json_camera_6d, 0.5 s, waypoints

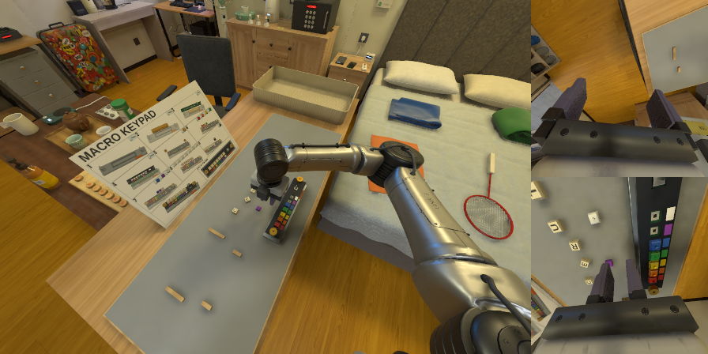R 11 61 554, 0 59 81, 88 38 -28, 22. L -449 224 125, 0 59 81, 87 -40 29, 94. Base. Head -30 54. Camera 570, 0 -58 -81
{"right": {"position": [0.011, 0.061, 0.554], "rotation": [0.471, -0.713, 0.520, 0.882, 0.383, -0.275], "gripper": 0.022}, "left": {"position": [-0.449, 0.224, 0.125], "rotation": [-0.497, -0.704, 0.508, 0.868, -0.402, 0.291], "gripper": 0.094}, "base": [0.000, 0.000, 0.000], "head": [-0.518, 0.947]}

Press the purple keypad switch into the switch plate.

{"right": {"position": [-0.019, 0.076, 0.577], "rotation": [0.471, -0.713, 0.520, 0.882, 0.384, -0.274], "gripper": 0.022}, "left": {"position": [-0.448, 0.224, 0.126], "rotation": [-0.496, -0.704, 0.508, 0.868, -0.403, 0.290], "gripper": 0.094}, "base": [0.000, 0.000, 0.000], "head": [-0.516, 0.947]}
